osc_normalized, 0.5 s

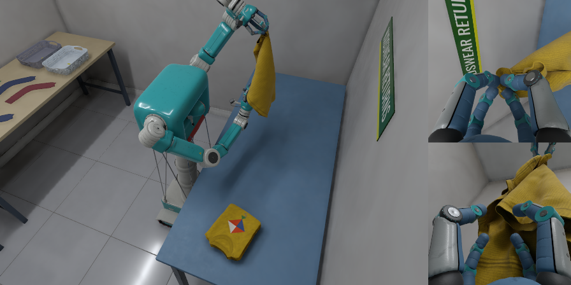R 380 189 473, 19 42 89, 89 -46 3, 49, tips 0 -31 123, 31 0 123, 0 31 123, -31 0 123. L 412 158 804, 82 0 -57, -41 -70 -59, 5, tips 0 10 119, 6 0 119, 0 -9 119, -7 0 119. Base. Camera 658 -967 1383, -27 60 -75, 93 37 -4

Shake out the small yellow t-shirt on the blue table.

[0.024, 0.029, 0.112, 0.073, 0.159, 0.331, 0.22, 0.000, 0.000, 0.000, 0.000, 0.000, 0.000, 0.000, 0.000, 0.000, 0.000, 0.000, 0.000, 0.000, 0.000, 0.000, 0.000, 0.000, 0.000, 1.00, 0.000, 0.000, 0.000, 0.000, 0.000, 0.000, 0.000, 0.000, 0.000, 0.000, 0.000, 0.000, 0.000, 0.000, 0.000]
